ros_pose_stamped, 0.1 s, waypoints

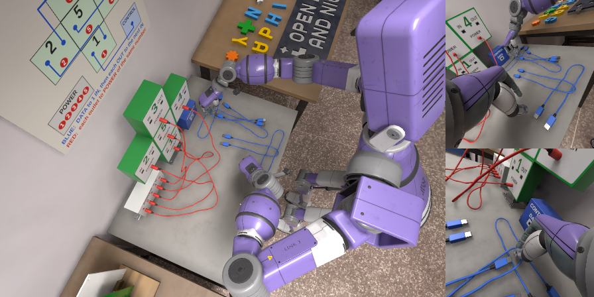R 621 -101 30, -11 10 -99, 68 73 0, 0, tips 15 39 123, 16 55 124, 6 44 67, -10 41 59. L 346 88 99, -8 -16 -98, -88 47 0, 13, tips 15 -27 125, 15 -66 125, 6 -43 75, -10 -40 66. Base. Camera 326 401 1094, 15 -32 -93, -91 -41 -1
right_pose: {position: {x: 0.6212, y: -0.1006, z: 0.0303}, orientation: {x: -0.366, y: -0.928, z: -0.028, w: 0.069}}
right_gripper: {position: 0.0000}
right_thumb: {thumb_x: 0.0152, thumb_y: 0.0385, thumb_z: 0.1235}
right_index: {index_x: 0.0163, index_y: 0.0550, index_z: 0.1245}
right_middle: {middle_x: 0.0063, middle_y: 0.0441, middle_z: 0.0667}
right_ring: {ring_x: -0.0099, ring_y: 0.0415, ring_z: 0.0591}
left_pose: {position: {x: 0.3461, y: 0.0876, z: 0.0989}, orientation: {x: 0.513, y: -0.854, z: 0.046, w: 0.076}}
left_gripper: {position: 0.0126}
left_thumb: {thumb_x: 0.0151, thumb_y: -0.0268, thumb_z: 0.1248}
left_index: {index_x: 0.0153, index_y: -0.0656, index_z: 0.1252}
left_middle: {middle_x: 0.0061, middle_y: -0.0433, middle_z: 0.0748}
left_ring: {ring_x: -0.0098, ring_y: -0.0401, ring_z: 0.0662}
base: {forward: 0.0000, left: 0.0000, turn_left: 0.000}

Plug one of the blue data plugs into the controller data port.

right_pose: {position: {x: 0.6252, y: -0.1008, z: 0.0255}, orientation: {x: -0.366, y: -0.928, z: -0.028, w: 0.067}}
right_thumb: {thumb_x: 0.0162, thumb_y: 0.0441, thumb_z: 0.1219}
right_index: {index_x: 0.0173, index_y: 0.0508, index_z: 0.1229}
right_middle: {middle_x: 0.0063, middle_y: 0.0441, middle_z: 0.0655}
right_ring: {ring_x: -0.0099, ring_y: 0.0419, ring_z: 0.0584}
left_pose: {position: {x: 0.3462, y: 0.0879, z: 0.0989}, orientation: {x: 0.514, y: -0.853, z: 0.046, w: 0.076}}
left_gripper: {position: 0.0118}
left_thumb: {thumb_x: 0.0151, thumb_y: -0.0263, thumb_z: 0.1245}
left_index: {index_x: 0.0145, index_y: -0.0661, index_z: 0.1249}
left_middle: {middle_x: 0.0066, middle_y: -0.0432, middle_z: 0.0742}
left_ring: {ring_x: -0.0098, ring_y: -0.0400, ring_z: 0.0667}
base: {forward: 0.0000, left: -0.0002, turn_left: 0.000}
